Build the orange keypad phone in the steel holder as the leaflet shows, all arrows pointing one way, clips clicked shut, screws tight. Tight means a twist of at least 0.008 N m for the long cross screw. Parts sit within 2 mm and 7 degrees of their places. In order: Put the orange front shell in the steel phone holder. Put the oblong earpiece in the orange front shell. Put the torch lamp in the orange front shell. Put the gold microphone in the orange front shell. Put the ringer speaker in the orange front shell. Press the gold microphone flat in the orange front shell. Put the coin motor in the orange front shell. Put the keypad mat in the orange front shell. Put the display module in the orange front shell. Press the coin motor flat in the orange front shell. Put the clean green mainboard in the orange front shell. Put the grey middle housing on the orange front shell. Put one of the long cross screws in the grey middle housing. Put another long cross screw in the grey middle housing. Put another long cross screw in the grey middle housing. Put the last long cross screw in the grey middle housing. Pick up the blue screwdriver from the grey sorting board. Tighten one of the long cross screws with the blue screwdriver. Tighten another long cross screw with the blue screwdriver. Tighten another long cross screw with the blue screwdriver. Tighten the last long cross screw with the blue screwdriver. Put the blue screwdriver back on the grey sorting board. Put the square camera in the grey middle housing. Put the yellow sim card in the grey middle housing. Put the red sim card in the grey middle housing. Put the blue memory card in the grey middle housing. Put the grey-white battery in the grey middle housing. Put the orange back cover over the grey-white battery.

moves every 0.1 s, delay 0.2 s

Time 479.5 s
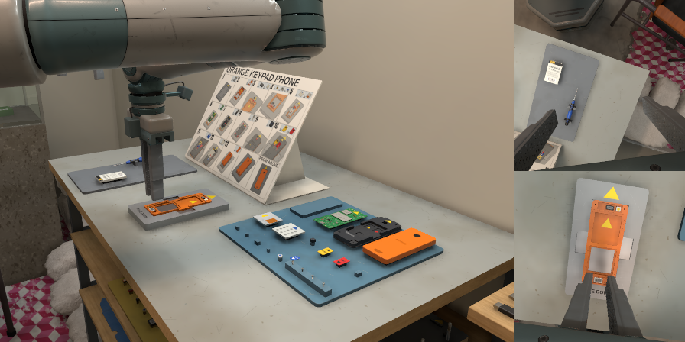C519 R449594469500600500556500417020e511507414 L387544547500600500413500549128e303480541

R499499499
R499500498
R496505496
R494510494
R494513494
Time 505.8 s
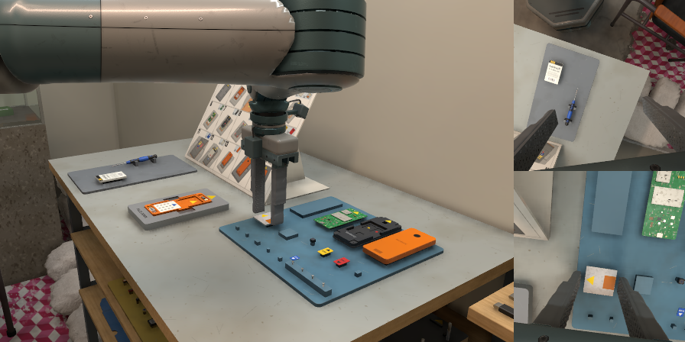C519 R507601460500600500554500416055e517511378 L388544547500600500413500549128e303480541

hold
R499499500500500500497
hold
R499498500500500500497
hold
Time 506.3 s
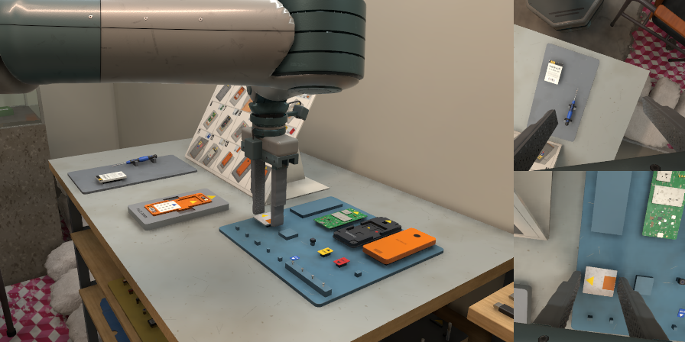C519 R507602459500600500554500416052e517511378 L388543547500600500413500549128e303480541

R499498499500500500497
hold
R499499499500500500497
hold
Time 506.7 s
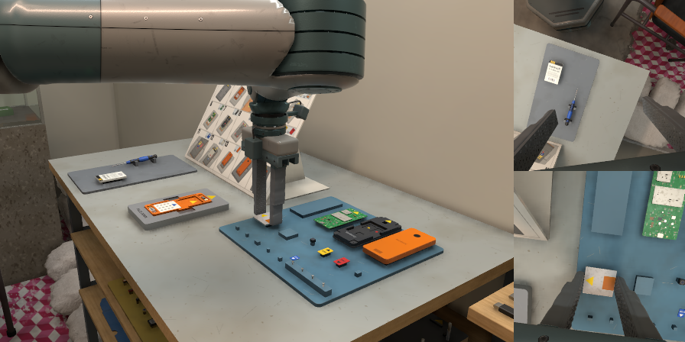C519 R507601459500600500554500416046e517511378 L388544547500600500413500549128e303480541

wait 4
R497488501500503499500
R494478502500507499500e500491503
R485471507500518500500e500488507
R475471511500529500500e500488514
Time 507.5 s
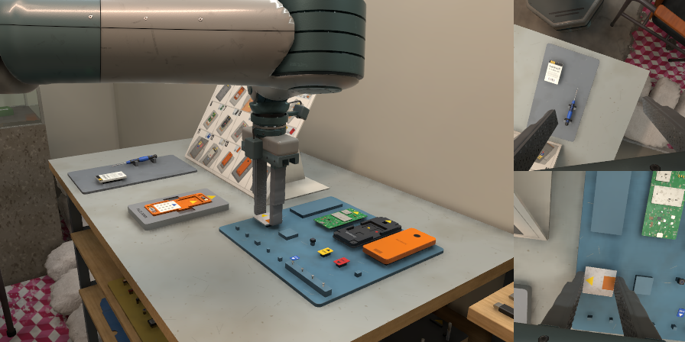C519 R507600460500600500552500415045e517510378 L388544547500600500413500549128e303480541

R466478516500538500500e500492522
R461485519500541500500e499494529
R458493519500542500500e498495533
R457497519500542500500
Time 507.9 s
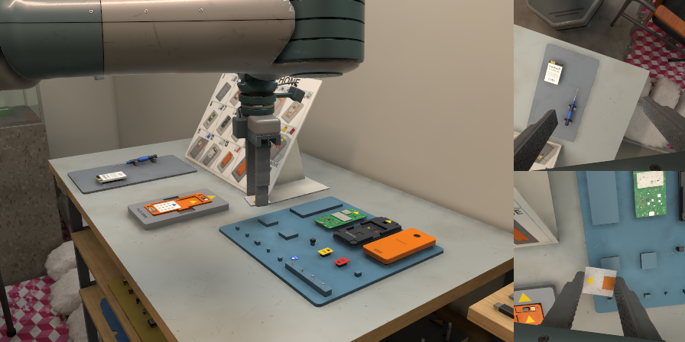C519 R500591463500600500526500403045e517507381 L388544547500600500413500549128e303480541

R457497519500542500500
R458498519500542501500
R457500519501543501500
R458502520501542500500
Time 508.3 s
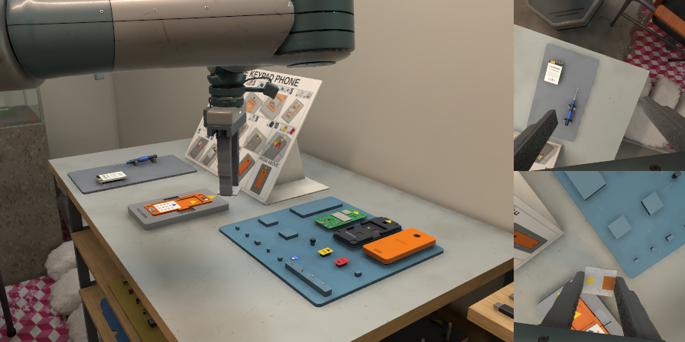C519 R484590471501600500469500405045e515506395 L388543547500600500413500549128e303480541

R460506519501540500500
R464512517500535500500e492505536
R475517511500525501500
R486519506500514500500
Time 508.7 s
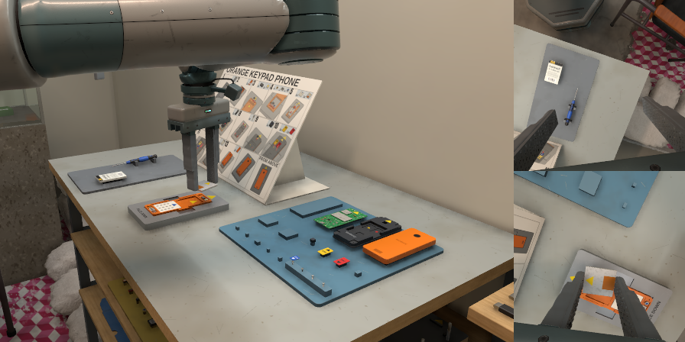C519 R470591477500600500427500431045e513507408 L388544547500600500413500549128e303480541

R495515500
R499507499501502500500
hold
R499499499
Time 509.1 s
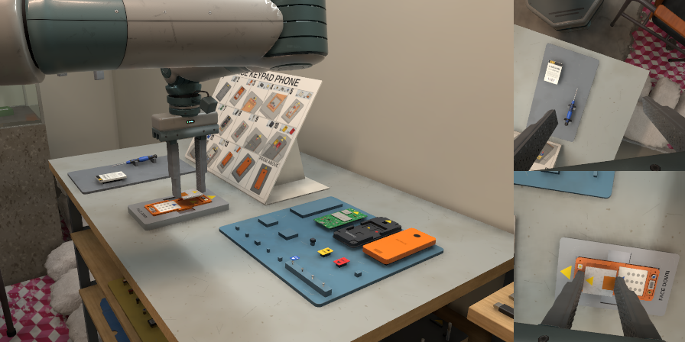C519 R465597480500600499416500445045e512510412 L387544547500600500413500549128e302479541

hold
hold
R499501499
R499503499
R499505499
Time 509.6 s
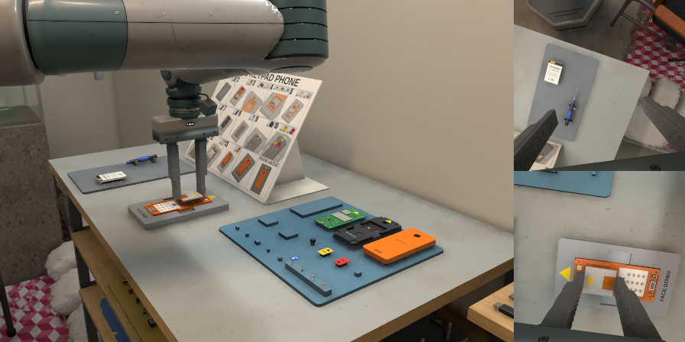C519 R465598480500600500416500445045e512510411 L387544547500600500413500549128e302479541

R499504499
R499503499
R499502499
hold
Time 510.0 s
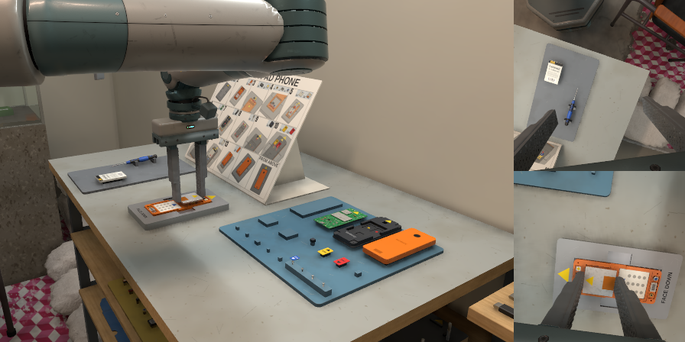C519 R465599480500600500416500445045e512511412 L387544547500600500413500549128e302479541

hold
hold
R499499500500500500506
hold
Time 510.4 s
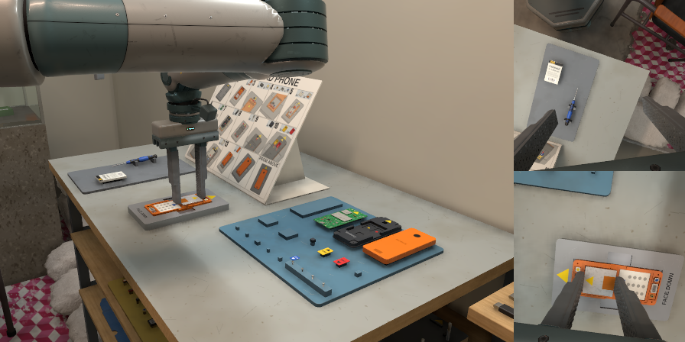C519 R465600479500600500416500445045e512511412 L387544547500600500413500549128e302479541

hold
hold
R499498499
R499493499
R500487498
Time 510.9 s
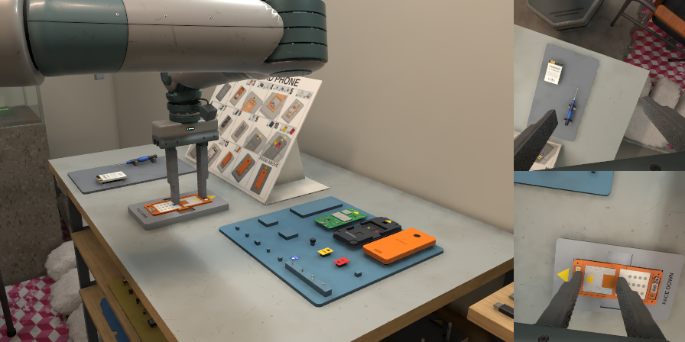C519 R465600480500600500416500445051e512511412 L387544547500600500413500549128e303479541

R502483495
R504482493
R503488493
hold
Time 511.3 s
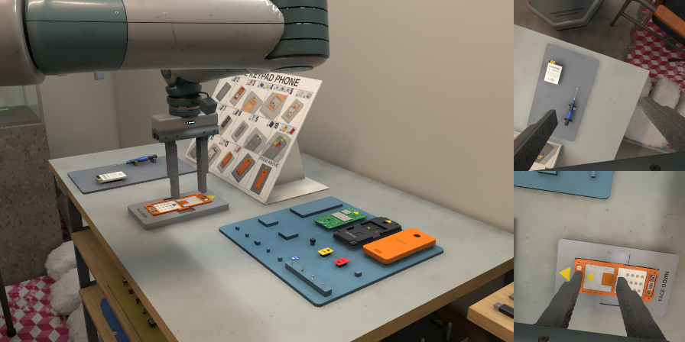C519 R466595478500600500416500445051e512509410 L387544547500600500413500549128e303479541

R500498498
hold
hold
hold
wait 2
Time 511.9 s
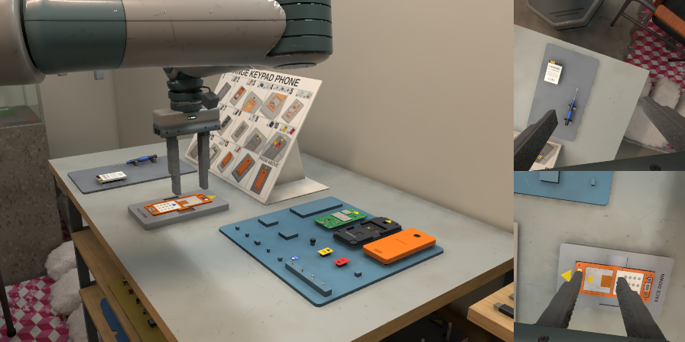C519 R466594478500600500416500445051e513508409 L388544547500600500413500549128e303479541

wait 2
R491502493
R483504486
R476506480e499502502
R474507479
R478509483
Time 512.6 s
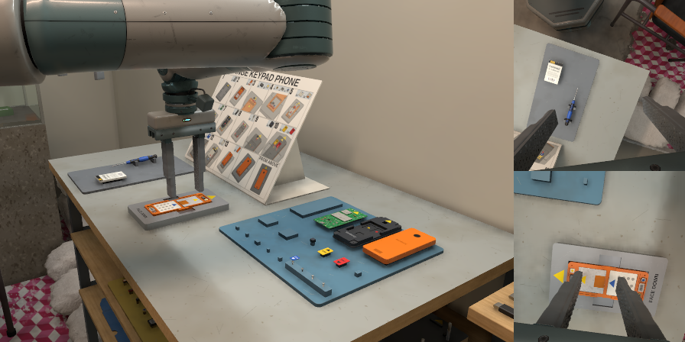C519 R462595474500600500416500445051e513509408 L388544547500600500413500549128e302479541

R484510488
R492509493
R496507496
R499504498
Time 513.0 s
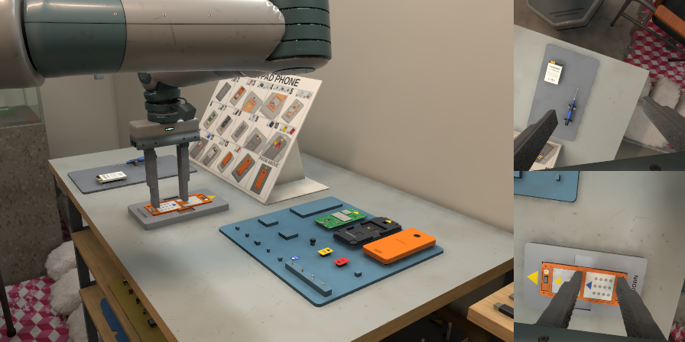C519 R456599469500600500416500445051e512511409 L387543547500600500413500549128e303480541

R499502499
R500501500
hold
R500500500
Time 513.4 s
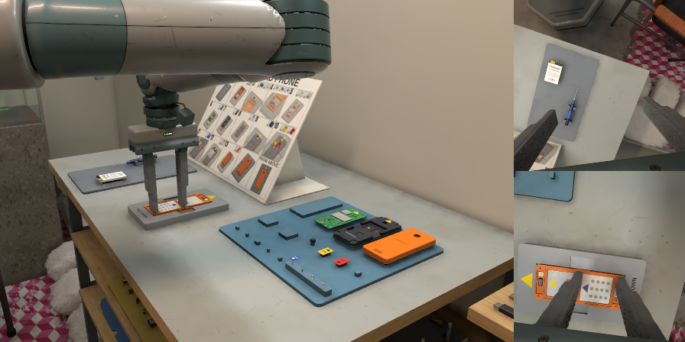C519 R456600469500600500416500445051e512512409 L388544547500600500413500549128e303480541

R500500500
R501500501
hold
R499500500
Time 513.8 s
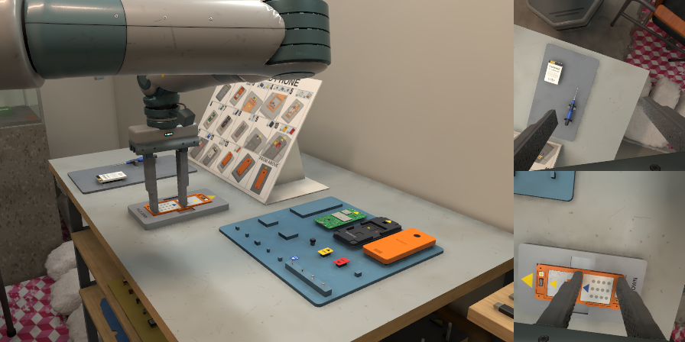C519 R456600469500600500416500445051e512512409 L387544547500600500413500549128e303480541

R497499499
R495499498
R495499498
R497499499
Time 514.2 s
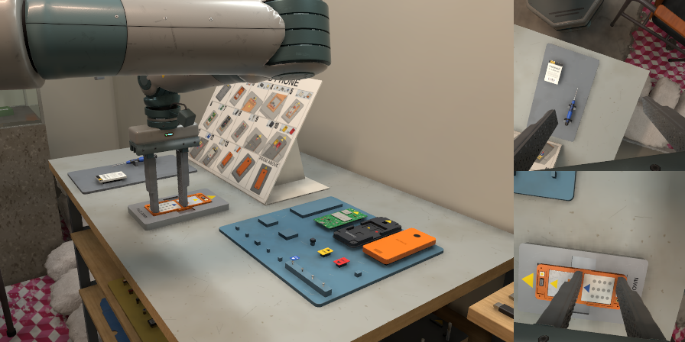C519 R456600469500600500416500445051e512512410 L388544547500600500413500549128e303480541

R500499501
hold
hold
hold
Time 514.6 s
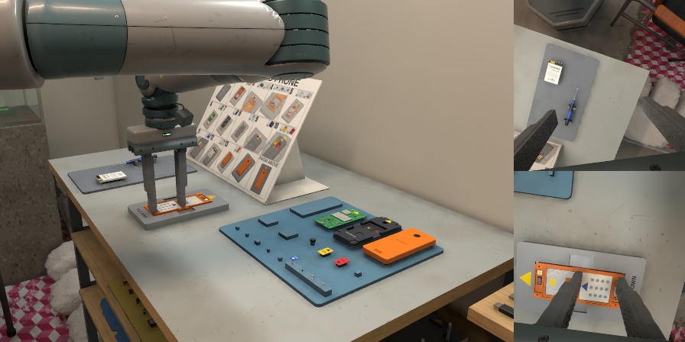C519 R455600469500600500416500445051e512512410 L387544547500600500413500549128e303480541

hold
R500494498
R502489497
R508485493
R513485489
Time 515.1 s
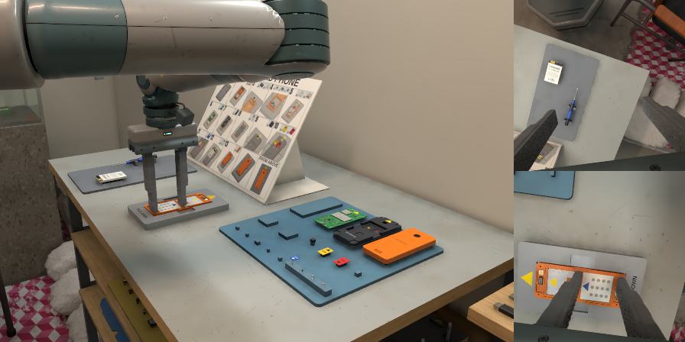C519 R456599469500600500416500445051e512511409 L387544547500600500413500549128e303480541

R516487487
R516489487
R511493491
hold
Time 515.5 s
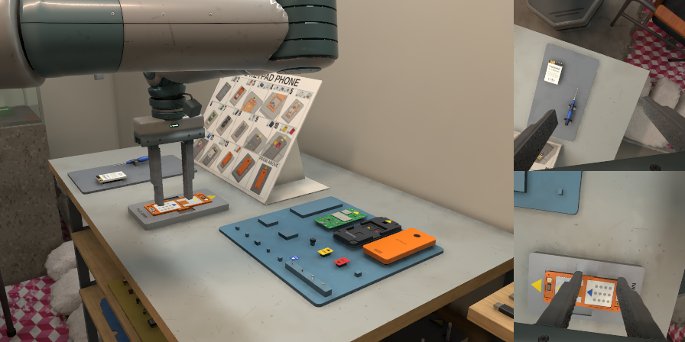C519 R461594466500600500416500445051e514509402 L387543547500600500413500549128e303480541

hold
hold
R504489499500498500500
R512479499500496500500e501486491
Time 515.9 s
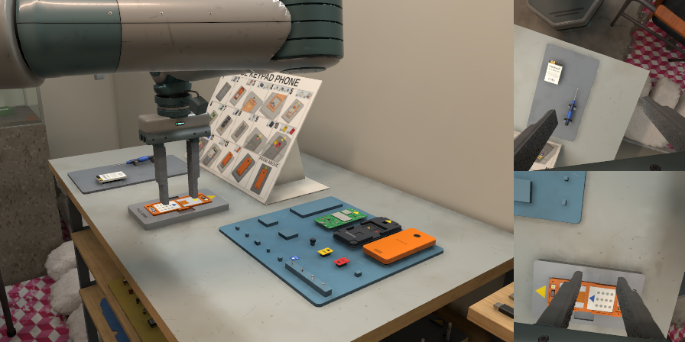C519 R462594465500600500416500445051e515509400 L388544547500600500413500549128e303480541

R528475498500488500500
R543479497500479500500
R557487497500470500500
R564493497500464500497
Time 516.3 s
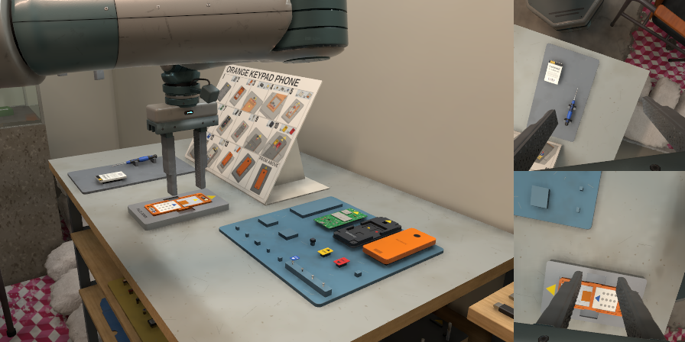C519 R471587464500600500424500435051e516504393 L387544547500600500413500549128e303480541

R567497496500461499500
R568499496500460499500e501502478
R568499497500460499500e500499485
R568499497500460499500
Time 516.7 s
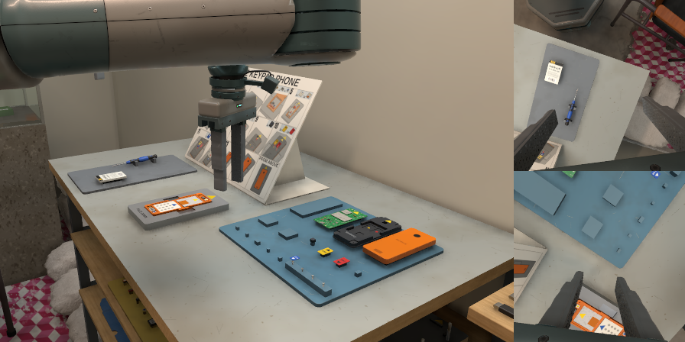C519 R494585463499600500460500409048e517505382 L388543547500600500413500549128e303480541

R569499497500460498500
R568499497500460499497
R568500497500460499500
R566502497501461499500
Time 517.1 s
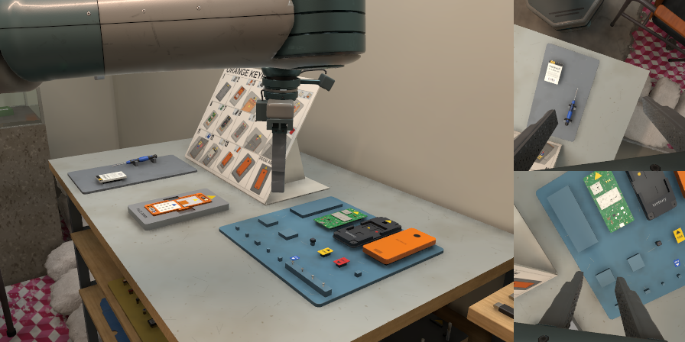C519 R515585463499600500501500400045e516505379 L388543547500600500413500549128e303480541

R560509497501465498500e501504513
R550516498500471498500
R533523499500481498500
R517525499500490498500
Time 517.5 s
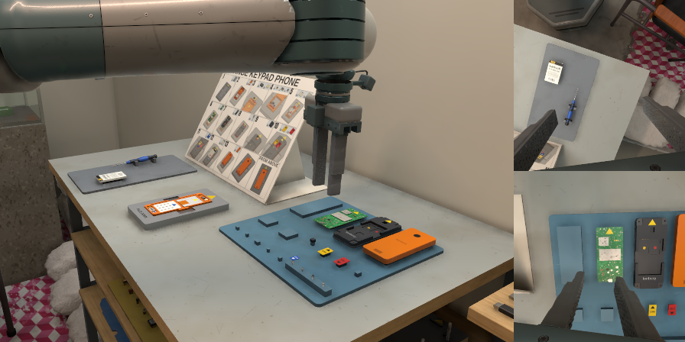C519 R540588462499600500548501412045e517507381 L388543547500600500413500549128e303479541

R505518500
hold
hold
R498499500
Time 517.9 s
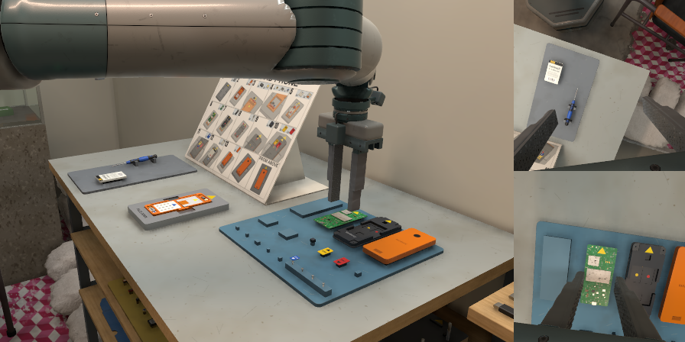C519 R545595462500600500555500417045e517510383 L388544547500600500413500549128e302479541

R499499500500500500500
hold
hold
R498506500
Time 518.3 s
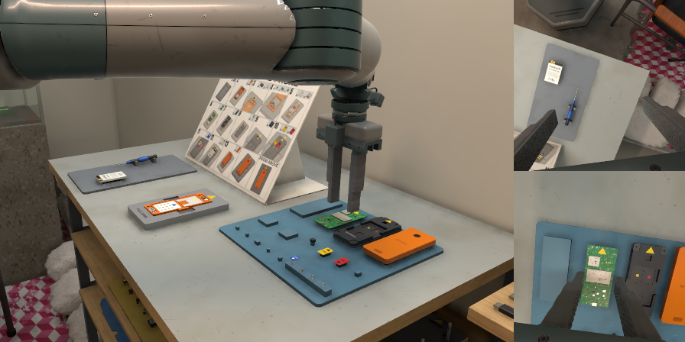C519 R545595462500600500555500417045e517510383 L388543547500600500413500549128e302479541

R498512500
R498516500
R499514500
R499509499
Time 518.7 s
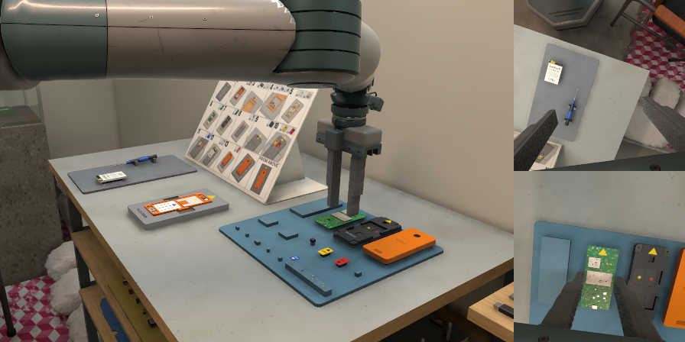C519 R545599462500600500555500417045e517511384 L388543547500600500413500549128e302479541

hold
hold
hold
R498499500500500500497
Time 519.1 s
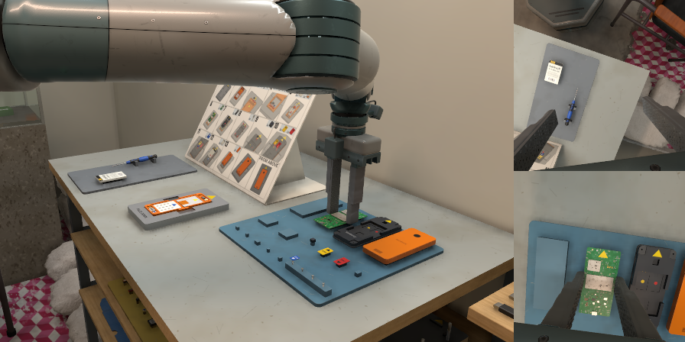C519 R545602462500600500555500417046e517512384 L388543547500600500413500549128e302479541

hold
R498499500500500500497
hold
R499499499500500500497
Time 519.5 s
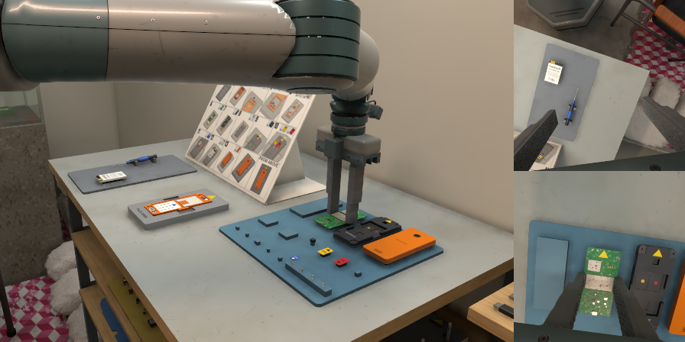C519 R545602462500600500555500417040e517512384 L388543547500600500413500549128e302479541

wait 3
R498487500
R494475500
R483464503
R469462505
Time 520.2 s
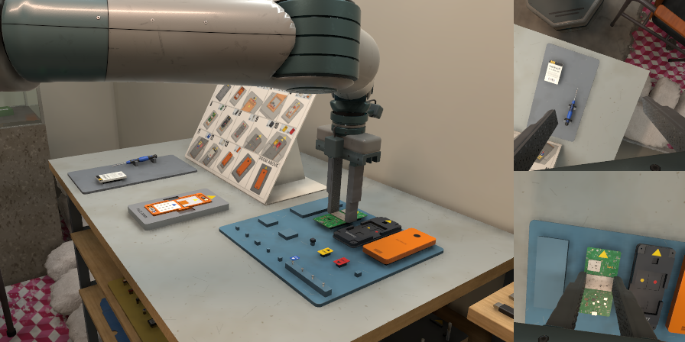C519 R544598462500600500555500417039e517511383 L388544547500600500413500549128e303479541

R454469508e500486498 Le502501499
R442480509e500490503
R435491510e500493506 Le503503500
R433496511
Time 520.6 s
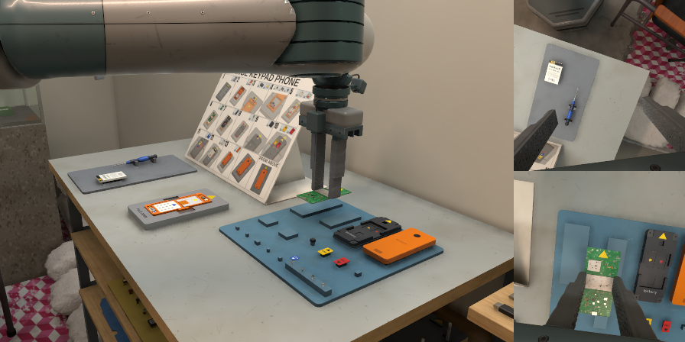C519 R531588464500600500555500417039e517507381 L387544547500600500413500549128e302479541

R432499511
R431498511
R431499511
R431499511e498498528
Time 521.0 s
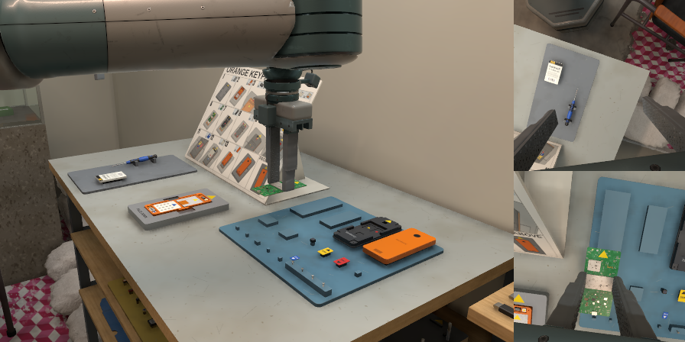C519 R508587468501600500555500417039e516506384 L388543547500600500413500549128e303480541

R431500512e497498533
R432499512e495496538
R432502511e494499540
R434504510e492501543
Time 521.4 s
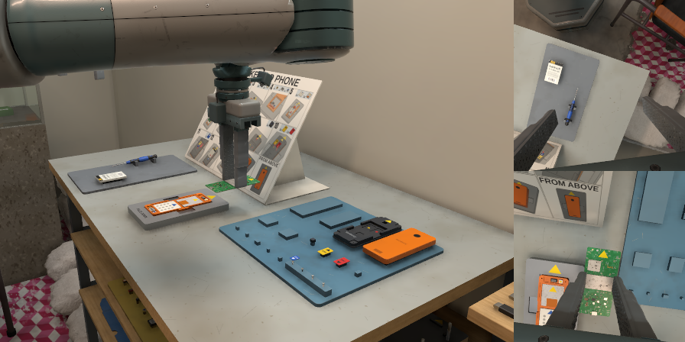C519 R487587472501600500555500417039e516505391 L388543547500600500413500549128e303480541

R442512509e491507541
R454519507e491511536
R471525504e494515524
R486524501e496515514
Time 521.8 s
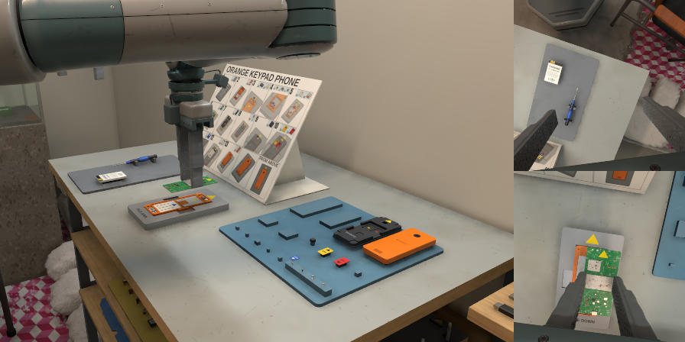C519 R464591476500600500555500417039e512506409 L387544547500600500413500549128e303480541

R495516500e499511505
R499508499e500505501
hold
hold
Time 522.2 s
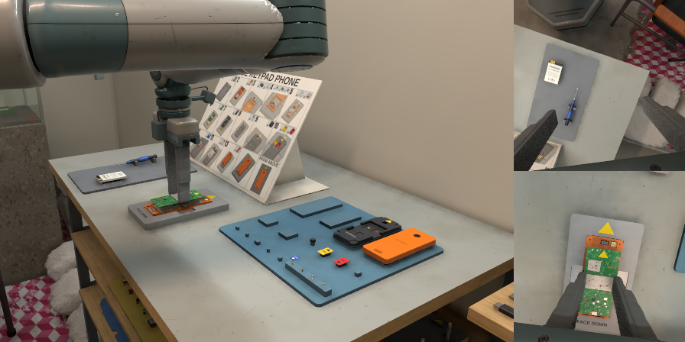C519 R460597476500600500555500417039e512510412 L388543547500600500413500549128e303480541

hold
R499501500
R500503500
R500505499
R500504499
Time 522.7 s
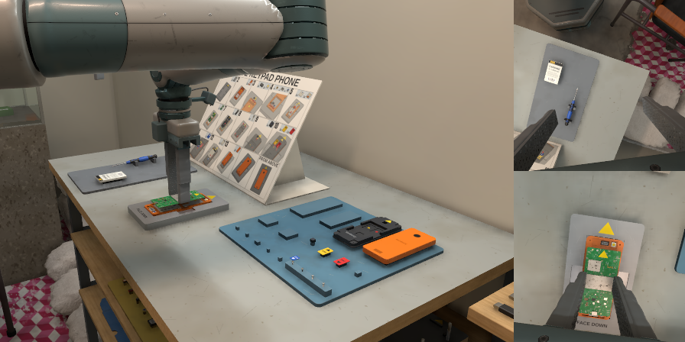C519 R460598476500600500555500417039e512510412 L387544547500600500413500549128e303480541

R499503499
R499502499
hold
hold
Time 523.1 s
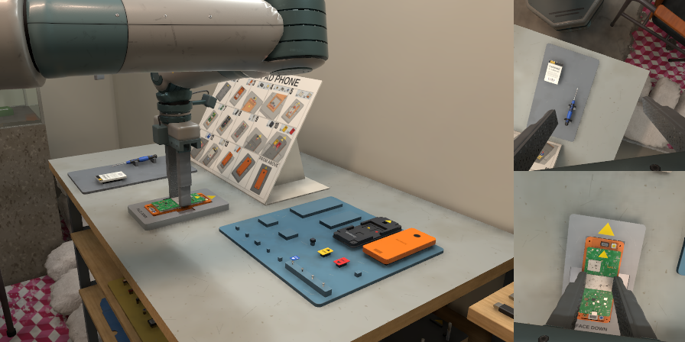C519 R460600476500600500555500417039e512511412 L387544547500600500413500549128e303480541

R499500500
hold
hold
R499499499500500500507
hold
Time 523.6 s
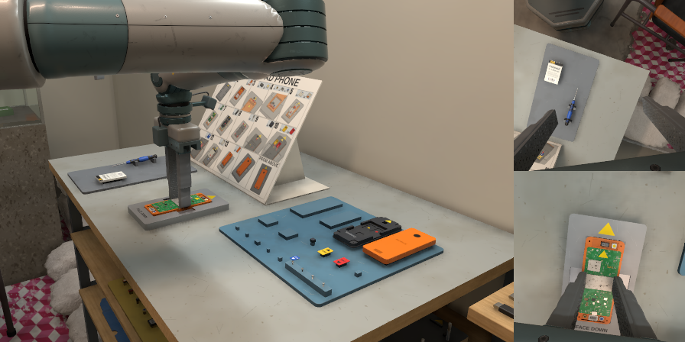C519 R460600476500600500555500417039e512511412 L387544547500600500413500549128e303480541

hold
hold
R499498499
R499492500
R500486500
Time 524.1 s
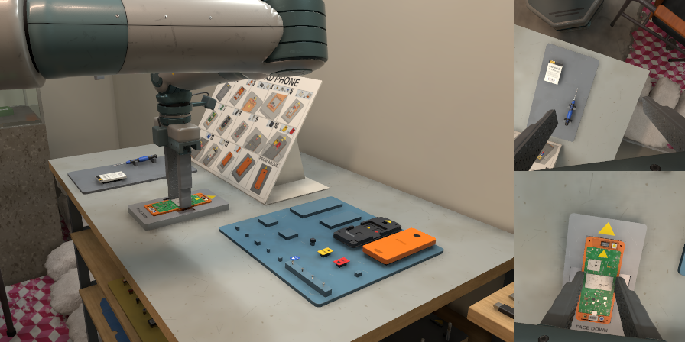C519 R460600476500600500555500417046e512511412 L387544547500600500413500549128e303480541

R503482502
R506483503
R506488503
hold
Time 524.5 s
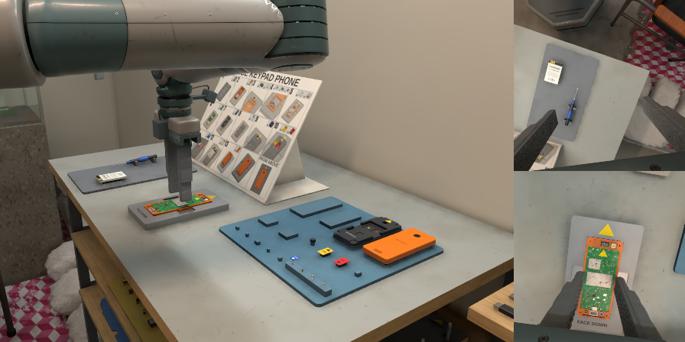C519 R461595477500600500556500417046e512508411 L387544547500600500413500549128e303480541

hold
hold
hold
R503490498
R510481495
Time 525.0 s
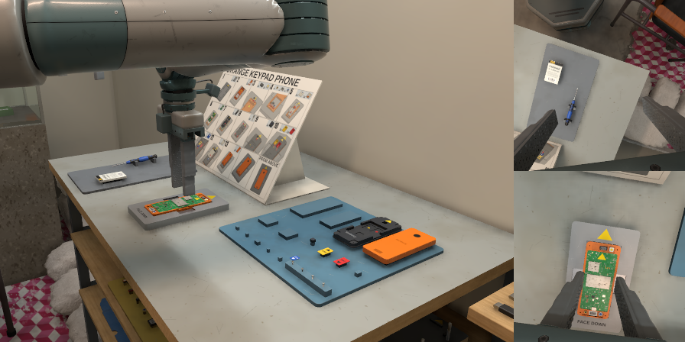C519 R462594478500600500555500417046e512508411 L387544547500600500413500549128e303480541

R524477491
R536481486
R548487482e508494461
R555493480500500500504e507496459
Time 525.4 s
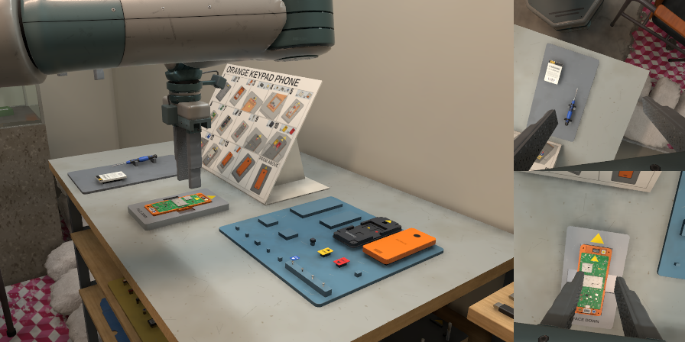C519 R469588475500600500555500417046e514505404 L387544547500600500413500549128e303480541

R559497479
R560499478500500499503
R560499478
R560499478
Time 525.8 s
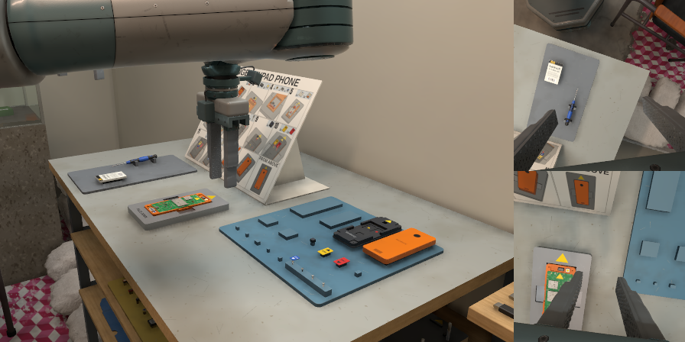C519 R490586468499600500556501417053e516505388 L388544547500600500413500549128e303480541

R559499478
R559499478500500499504e500502476
R559499478e499499479
R560498478
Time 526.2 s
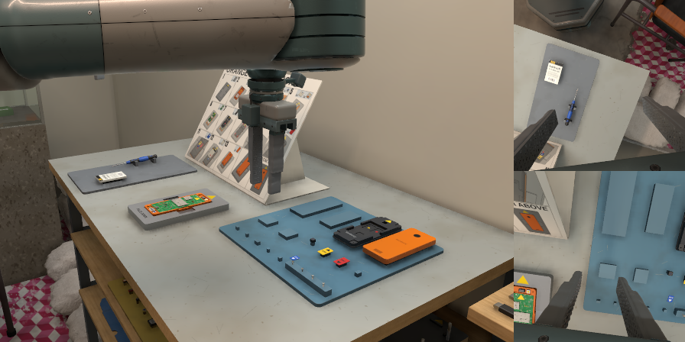C519 R508586462499600500556500417057e517506379 L388543547500600500413500549128e303480541

R559499478
R559498479500500499504
R559501479
R557503479
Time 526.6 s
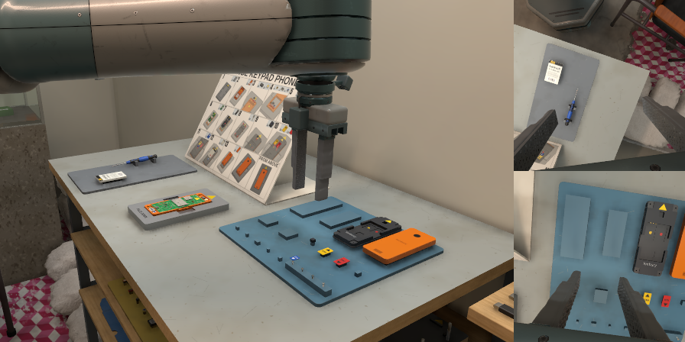C519 R532586454499600500556501417061e516507370 L388543547500600500413500549128e303480541

R550510482
R541517485
R526523491e501506510
R512523495
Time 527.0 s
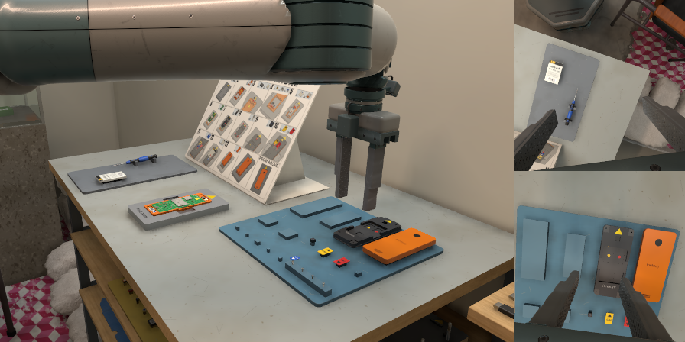C519 R549589448499600500556501417061e516508369 L388543547500600500413500549128e303480541

R503515499
R499507499
hold
hold
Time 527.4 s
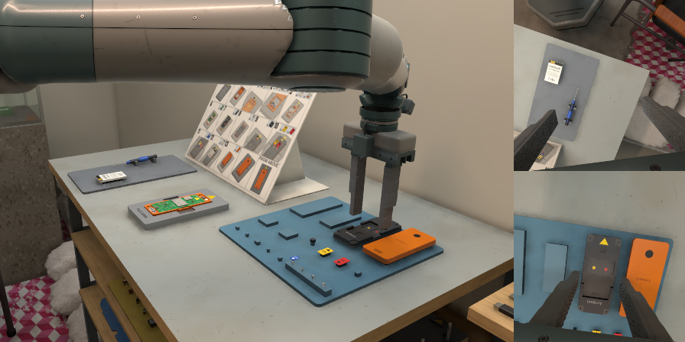C519 R555596446500600500556500417061e516510371 L388544547500600500413500549128e302480541

R499498500
R499499500
R499505500
R499512500
R499516500
